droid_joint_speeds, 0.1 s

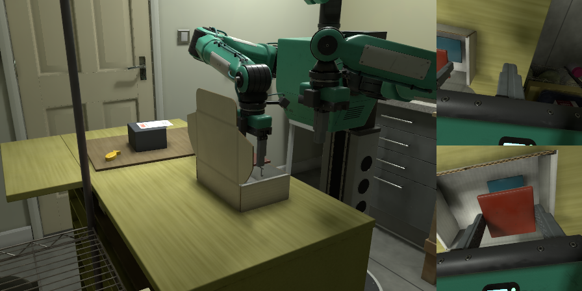R joints 104 -11 -102 75 106 -80 84, 518 210 111, 1 0 -100, 0 100 0, 77. L joints 104 75 -86 121 -78 103 -133, 452 388 202, 0 0 -100, 0 100 0, 0. Torso joints 652. Base. Camera 1078 991 463, -48 -82 -32, -86 51 0

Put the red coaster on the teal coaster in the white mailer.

[-0.23, -0.06, -0.27, -0.01, -0.15, 0.29, 0.04, 0.38, -0.01, 0.01, 0.00, 0.01, -0.01, -0.01, 0.00, 1.00, 0.007, 0.000, 0.000, 0.00]
